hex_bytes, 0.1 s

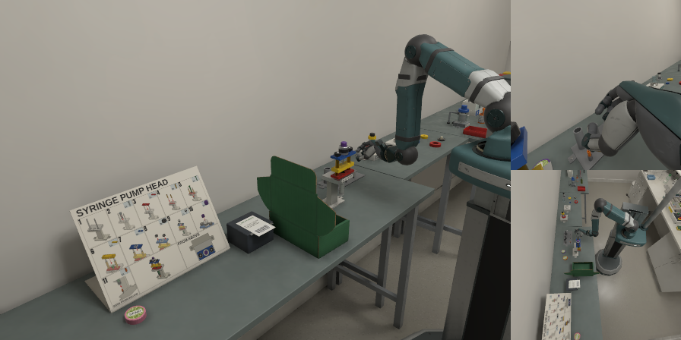R 381 583 1482, -77 50 39, 31 -24 92, 11, tips 17 29 106, 17 65 108, 6 44 74. Base. Camera 763, -2 39 92, 100 4 0

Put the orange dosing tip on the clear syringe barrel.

7158208C17E786685FE31800800800800800800800800800800800800
